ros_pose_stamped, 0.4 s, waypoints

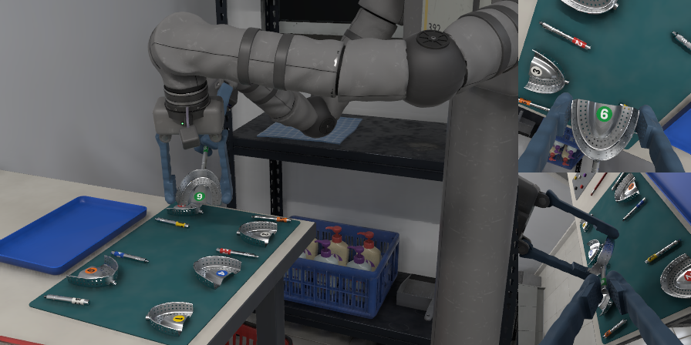R 584 -59 971, 43 75 -50, 36 -66 -66, 6. L 639 37 927, -11 -20 -97, 87 -50 0, 73. Camera 958 945 1323, -40 -84 -36, -90 44 -3
right_pose: {position: {x: 0.5844, y: -0.0586, z: 0.9708}, orientation: {x: -0.864, y: -0.076, z: -0.286, w: 0.408}}
right_gripper: {position: 0.0064}
left_pose: {position: {x: 0.6389, y: 0.0366, z: 0.9273}, orientation: {x: 0.859, y: 0.499, z: -0.100, w: 0.057}}
left_gripper: {position: 0.0733}

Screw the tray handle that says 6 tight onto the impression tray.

right_pose: {position: {x: 0.5843, y: -0.0584, z: 0.9708}, orientation: {x: -0.864, y: -0.070, z: -0.283, w: 0.410}}
right_gripper: {position: 0.0166}
left_pose: {position: {x: 0.6389, y: 0.0369, z: 0.9270}, orientation: {x: 0.859, y: 0.499, z: -0.099, w: 0.058}}
left_gripper: {position: 0.0635}
